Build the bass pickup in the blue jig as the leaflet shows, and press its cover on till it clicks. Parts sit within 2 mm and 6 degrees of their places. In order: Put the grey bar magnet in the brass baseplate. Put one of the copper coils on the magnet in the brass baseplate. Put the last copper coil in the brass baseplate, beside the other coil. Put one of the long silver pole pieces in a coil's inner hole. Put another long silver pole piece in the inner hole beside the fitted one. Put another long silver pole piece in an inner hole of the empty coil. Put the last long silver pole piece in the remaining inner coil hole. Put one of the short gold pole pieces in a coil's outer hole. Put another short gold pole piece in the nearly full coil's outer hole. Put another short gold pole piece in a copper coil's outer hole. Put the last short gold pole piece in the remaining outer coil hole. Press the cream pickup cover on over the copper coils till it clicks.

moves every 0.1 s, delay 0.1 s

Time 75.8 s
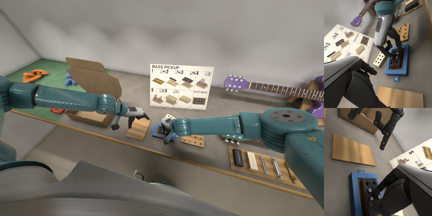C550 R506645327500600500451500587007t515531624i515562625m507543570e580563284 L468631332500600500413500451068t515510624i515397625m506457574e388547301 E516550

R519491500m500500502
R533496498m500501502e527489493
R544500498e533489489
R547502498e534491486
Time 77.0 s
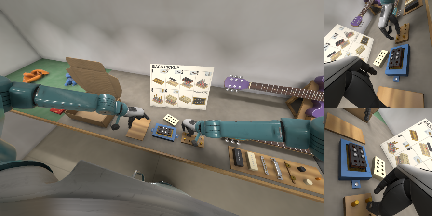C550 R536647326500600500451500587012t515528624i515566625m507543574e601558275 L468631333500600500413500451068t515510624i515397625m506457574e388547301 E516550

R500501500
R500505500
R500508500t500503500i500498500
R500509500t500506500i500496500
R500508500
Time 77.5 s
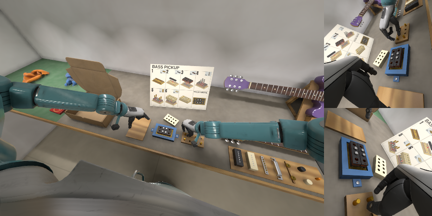C550 R536650326500600500451500587008t515530624i515564625m507543574e600561275 L468631333500600500413500451068t515510624i515397625m506457574e388547301 E516550

R499505500t500505500i500496500
R499502500t500504500i500496500
Rt500504500i501496500
Rt500504500i501495500
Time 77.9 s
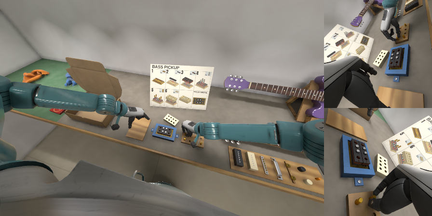C550 R536651326500600500451500587000t515536624i516559625m507543574e600562274 L469631333500600500413500451068t515510624i515397625m506457574e388547301 E516550

Rt500505500i501495500
Rt500503499i500497499
Rt501508497i501493497m500500498
R500499500t501512495i502489495m500500497
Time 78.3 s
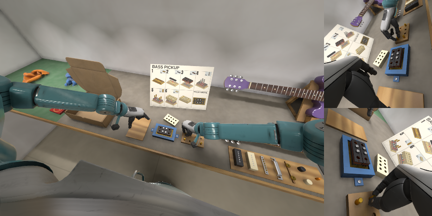C550 R536651326500600500451500587000t515537625i516558625m507543573e600562274 L469631333500600500413500451068t515510624i515397625m506457574e388547301 E516550

R500493500t501513495i502488495m500500497
R499484501i502488496m500500497
R490475503m500500497
R479471506m500500497e490479513
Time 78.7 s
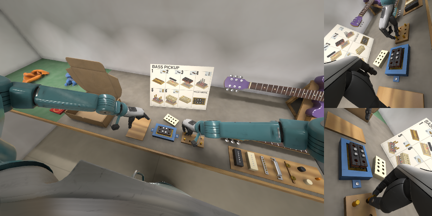C550 R535645326500600500451500587000t515538624i517557625m507544569e601558275 L468631333500600500413500451068t515510624i515397625m506457574e388547301 E516550

R464479509m500500497
R453492511
R448499512m500500497
R448500513e455505517
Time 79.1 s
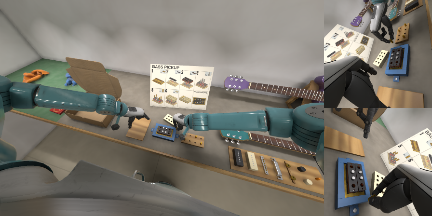C550 R517640331500600500451500587000t515539624i517557625m507544566e587557283 L468631332500600500413500451068t515510624i515397625m506457574e388547301 E516550

R452500512m500500497e456503514
R458501510
R471504506
R485507504m500501499
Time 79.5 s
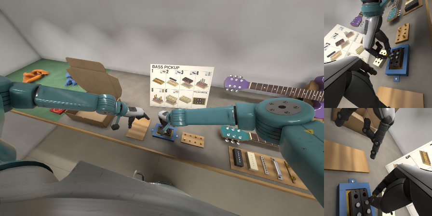C550 R501641335500600500451500587000t515539624i517557625m507544563e574558287 L469631332500600500413500451068t515510624i515397625m506457574e388547301 E516550

R495506502e495509498
Re500506498
hold
R500500500
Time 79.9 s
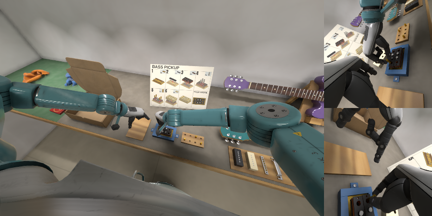C550 R498643335500600500451500587000t515539624i517557625m507545563e570561287 L469631333500600500413500451068t515510624i515397625m506457574e388547301 E516550

hold
R500501499
R500502499
R500503499
R500503500t502511496i501487495
R500503500
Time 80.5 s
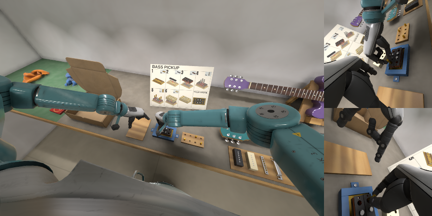C550 R498643335500600500451500587000t515539624i517557625m507545563e570562287 L469631333500600500413500451068t515510624i515397625m506457574e388547301 E516550

hold
R500503499
R500503500e502506498
R500502500e502506498
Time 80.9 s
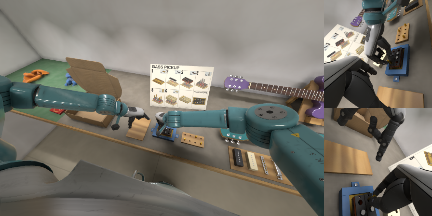C550 R498645335500600500451500587000t516538624i516557625m507545563e570563286 L469631333500600500413500451068t515510624i515397625m506457574e388547301 E516550

hold
hold
hold
R500502500
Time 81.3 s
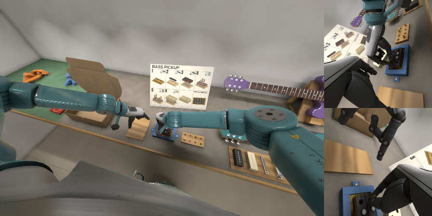C550 R498645335500600500451500587000t516538624i516557625m507545563e570564286 L468631333500600500413500451068t515510624i515397625m506457574e388547301 E516550

R500503499
R500503499
R501503499t502509497i502491497
Rt501503499i501497499
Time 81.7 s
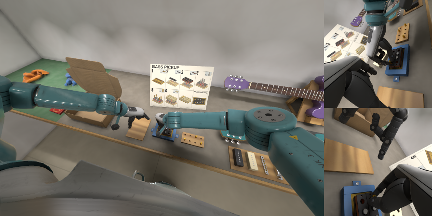C550 R498646335500600500451500587000t516538624i516557625m507545563e570565286 L468631332500600500413500451068t515510624i515397625m506457574e388547301 E516550

Rt500499500i500501500
Rt500499500
Rt500498500i500502500
Rt500498500i500502500
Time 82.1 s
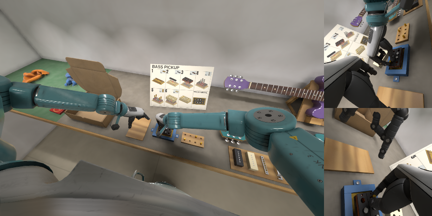C550 R498646335500600500451500587001t516536624i516559625m507545563e570565286 L468631332500600500413500451068t515510624i515397625m506457574e388547301 E516550

Rt500498500i499503500
Rt500497500i499501500m500500502
Rm500499503
Ri500501500m500500504
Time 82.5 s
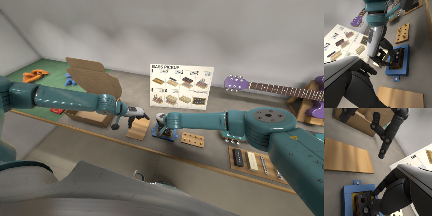C550 R498646335500600500451500587005t515533624i515561625m507545564e570565286 L468631332500600500413500451068t515510624i515397625m506457574e388547301 E516550

R500499500t500497500i500502500m500500503
R502493499t500496500i500504500m500498504
R508488496t500496500m500498505
R524491489
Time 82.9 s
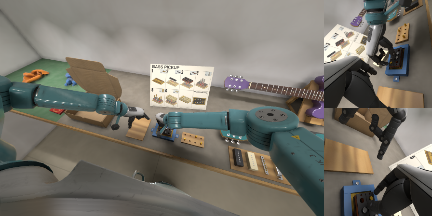C550 R500643334500600500451500587009t515529624i515565625m507542569e572563286 L469631332500600500413500451068t515510624i515397625m506457574e388547301 E516550

R540497482
R550501477m499500502e549494485
R551502476
R549505476m500501502
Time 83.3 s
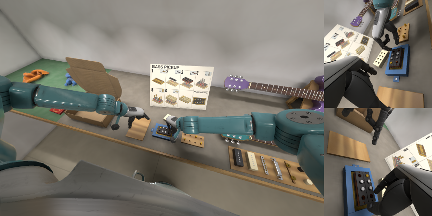C550 R516643326500600501451499587011t515528624i515565625m506542572e586562282 L468631332500600500413500451068t515510624i515397625m506457574e388547301 E516550

R546508478
R534511483
R520512490499500500500m500501501
R508508496
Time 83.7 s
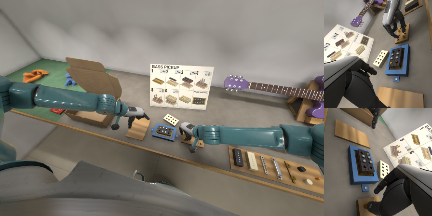C550 R533647318500600500451500587011t515528624i515566625m507543574e604563271 L468631333500600500413500451068t515510624i515397625m506457574e388547301 E516550

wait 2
R500500500
hold
R500504500e498499502
R500508500t500502500i500497500
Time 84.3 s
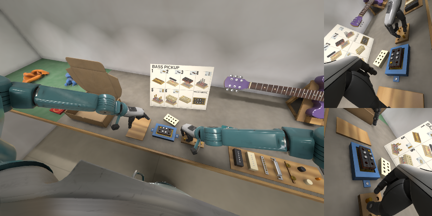C550 R534648318500600500451500587012t515528624i515566625m507544574e604563271 L468631332500600500413500451068t515510624i515397625m506457574e388547301 E516550

R500509500t500504500i500495500
R500508500i500495500
R500505500t500504500i501495500
Rt500503500i501495500
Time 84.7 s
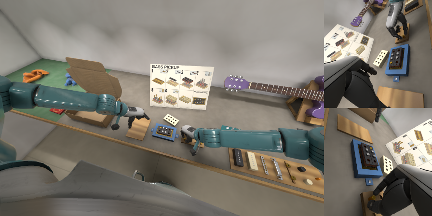C550 R534651318500600500451500587005t515532624i516560626m507544574e603565271 L468631332500600500413500451068t515510624i515397625m506457574e388547301 E516550

Rt500503500i501495500
Rt499503500i500495500
Rt499504500i500494500
Rt500502499i500496498
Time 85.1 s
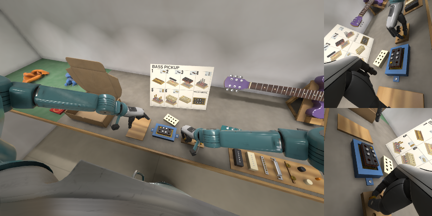C550 R534651318500600500451500587000t515535624i516556626m507544574e603565271 L469631332500600500413500451068t515510624i515397625m506457574e388547301 E516550

Rt501507497i501492496m500500498
R501499500t502512496i502488495m500500497
R500493500t502513496m500500497
R499485501m500500497
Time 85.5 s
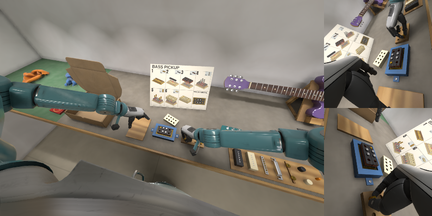C550 R534650318500600500451500587000t515536624i516555625m507544572e603564271 L468631332500600500413500451068t515510624i515397625m506457574e388547301 E516550

R492476505i502488495m500500497
R483471510m500500497
R470479518m500500497e477487521
R462492524e465495524
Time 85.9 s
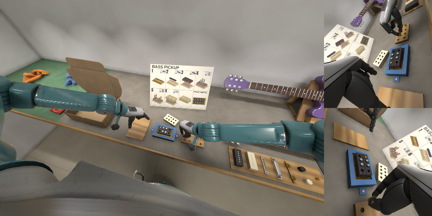C550 R527641322500600500451500587000t515536624i516555625m507544568e599558276 L468631333500600501413500451068t515510624i515397625m506457574e388547301 E516550

R460499525m500500497e461501522
R465500522e464503517
R476504514m500500497
R488508507
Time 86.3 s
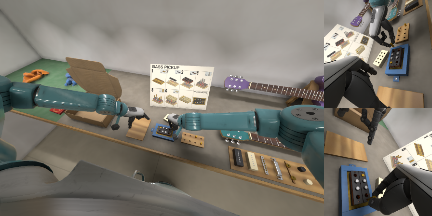C550 R513641331500600499451500587000t515536624i516555625m507544565e585559283 L469631332500600500413500451068t515510624i515397625m506457574e388547301 E516550

R496507503
Rm500501499
hold
hold
hold
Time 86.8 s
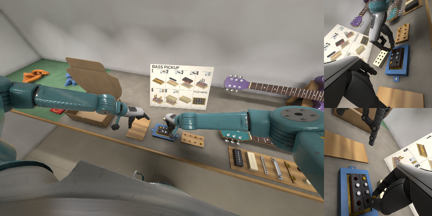C550 R512643332500600500451500587000t515536624i516555625m507545563e583561284 L469631333500600500413500451068t515510624i515397625m506457574e388547301 E516550

hold
R499501500
R499502500
R500502500
R500502500
R500503500
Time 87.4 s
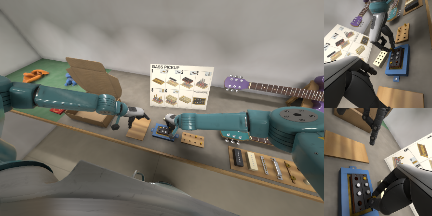C550 R512644332500600500451500587000t515536624i516555625m507545563e583562283 L469631333500600500413500451068t515510624i515397625m506457574e388547301 E516550

R500503500
R500503500
hold
hold
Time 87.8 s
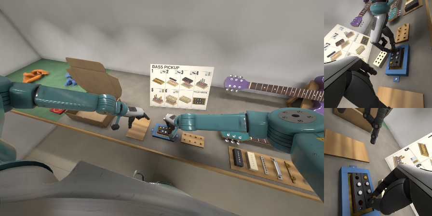C550 R512645332500600500451500587000t515536624i516555625m507545563e583562283 L468631333500600500413500451068t515510624i515397625m506457574e388547301 E516550

hold
R500501499
R500502499
R500503500
R500503500t501509497i502491497
Rt500503499i500497499
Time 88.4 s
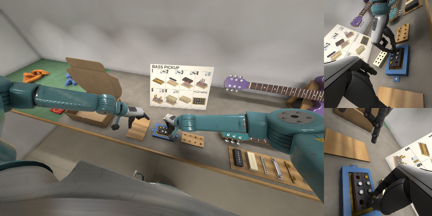C550 R512646331500600500451500587000t515536624i516555625m507545563e582563283 L468631333500600500413500451068t515510624i515397625m506457574e388547301 E516550

Rt500499500i500501500
Rt500499500
Rt500498500i500501500
Rt500498500i499502500
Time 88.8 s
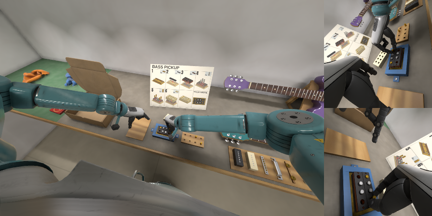C550 R512646331500600500451500587002t515534624i516556625m507545563e583563283 L469631333500600500413500451068t515510624i515397625m506457574e388547301 E516550

Rt500497500i499503500
Rt500498500i499503500m500500501
Rt501500500i499504500m500498504
Ri500503500m500499503
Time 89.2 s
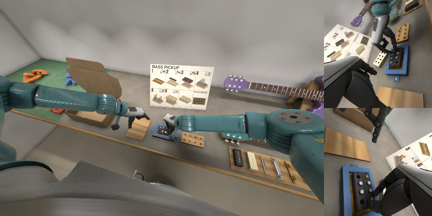C550 R512646331500600500451500587006t515531624i516559625m507545564e583563283 L469631333500600500413500451068t515510624i515397625m506457574e388547301 E516550

R501499500m499499507
R502494500i500501500m499500505
R505490499t499497501i499503500m500500503
R518491495t499496501i499504500m500500502
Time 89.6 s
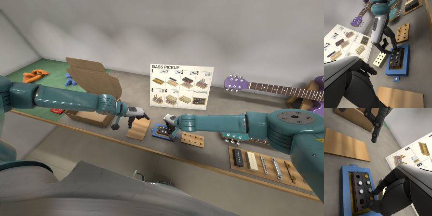C550 R512644331500600500451500587006t516532624i516562626m506543571e584562283 L469631333500600500413500451068t515510624i515397625m506457574e388547301 E516550

R533495492m500500502e529490491
R543499490t500498500m500500502e535490486
R546501489m500500502e536491482
R547501489e535492479
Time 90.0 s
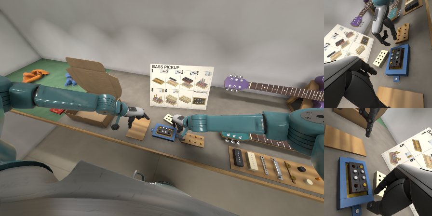C550 R526642328500600500451500587011t515528625i515566626m506543573e598558277 L468631332500600500413500451068t515510624i515397625m506457574e388547301 E516550

R547503489e533492478
R544506489e528494479
R539509490
R528510493
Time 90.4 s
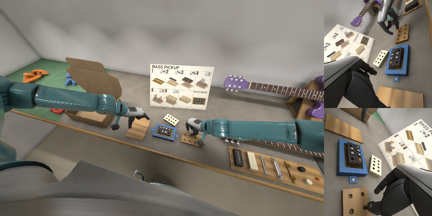C550 R545644323500600500451500587012t515528625i515566626m506543574e610556268 L468631332500600500413500451068t515510624i515397625m506457574e388547301 E516550

R516510496
R507507498
hold
hold
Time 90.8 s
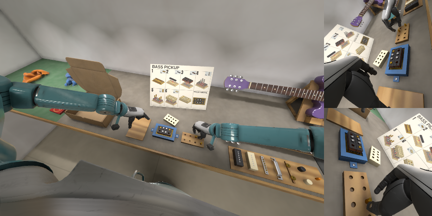C550 R552648321500600500451500587012t515528625i515566626m506543574e612557266 L468631332500600500413500451068t515510624i515397625m506457574e388547301 E516550

hold
R499504501
R499508501t500504500i500496500
R500509500500499500500t500506500i501494500
R500508500t500506500i501494500
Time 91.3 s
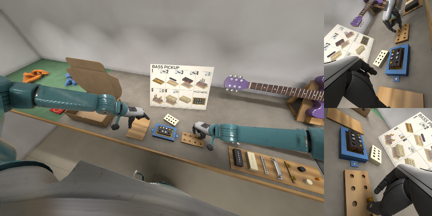C550 R551650322500600500451500587009t515530625i515564626m506543574e611559266 L468631333500600500413500451068t515510624i515397625m506457574e388547301 E516550

Rt500506500i501494500
R500502500t500505500i500494500
Rt500505500i500494500
Rt500502499i500498499
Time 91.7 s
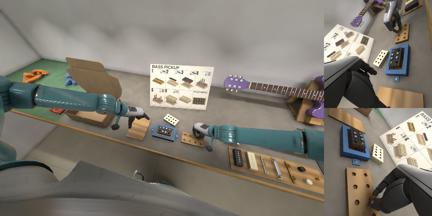C550 R551651322500600500450500587000t515536625i516558626m506543574e611560266 L469631333500600500413500451068t515510624i515397625m506457574e388547301 E516550

Rt500507497i501493497m500500499
Rt501511496i502489496m500500497
Rt501514495i502487495
R500498500m500500497
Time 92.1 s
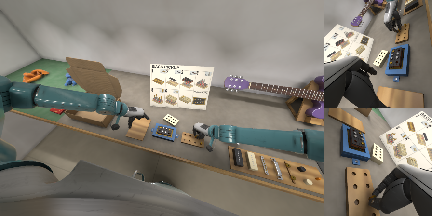C550 R552651322500600500450500587000t515537624i516556626m506544572e611560266 L468631332500600500413500451068t515510624i515397625m506457574e388547301 E516550

R500491500i502487495m500500497
R498483500t502513496m500500497
R486475502m500500497
R472472504e491484514
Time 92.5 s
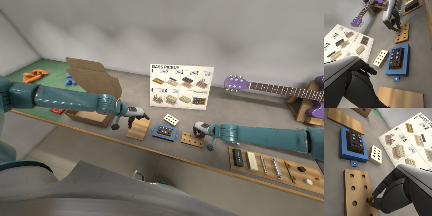C550 R551647322500600500450500587000t515537624i516556625m506544568e611556267 L468631333500600500413500451068t515510624i515397625m506457574e388547301 E516550

R457481506m500500497e478495522
R448493508e469506525
R444499508m500500497e462512525
R444500508e459512523
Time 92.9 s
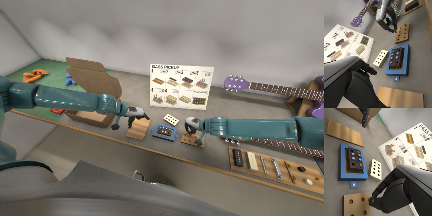C550 R532640324500600500450500587000t515537624i516556625m507544565e600556277 L468631332500600500413500451068t515510624i515397625m506457574e388547301 E516550

R443500508e456511521
R443500508m500501498e454511519
R447500508e456509515
R454501506e459508511
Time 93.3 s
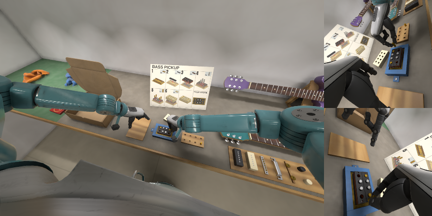C550 R508640328500600500450500587000t515537624i516556625m507545563e581560285 L469631332500600500413500451068t515510624i515397625m506457574e388547301 E516550

R468504504
R483507502
R493506501
hold
